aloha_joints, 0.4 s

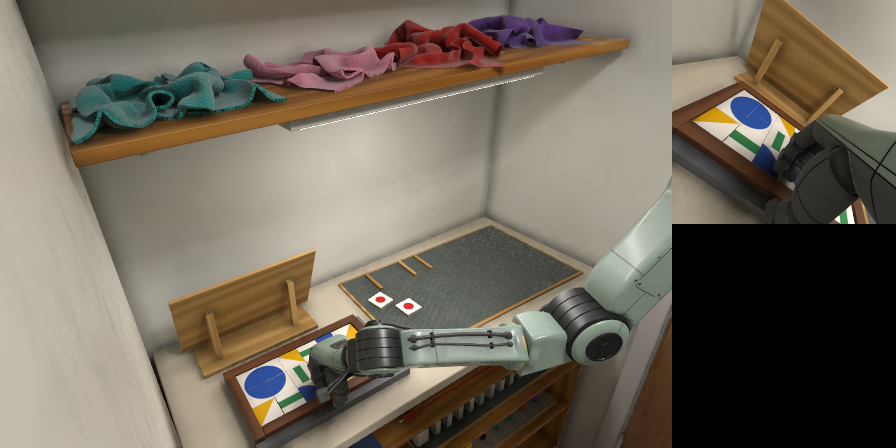R joints -69 26 71 -38 -80 68, 416 551 47, 9 2 -100, 99 6 9, 34, tips 19 30 148, 31 82 150, 8 82 149, -14 49 72. Torso joints 712. Camera -152 783 769, 79 -38 -48, -46 -89 -6
[-1.212, 0.455, 1.246, -0.668, -1.389, 1.179, 0.29, 0.019, 0.030, 0.148, 0.031, 0.082, 0.150, 0.008, 0.082, 0.149, -0.014, 0.049, 0.072, 0.712]

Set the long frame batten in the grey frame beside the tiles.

[-1.212, 0.456, 1.250, -0.667, -1.392, 1.176, 0.27, 0.019, 0.031, 0.149, 0.031, 0.081, 0.150, 0.008, 0.080, 0.150, -0.014, 0.049, 0.079, 0.712]
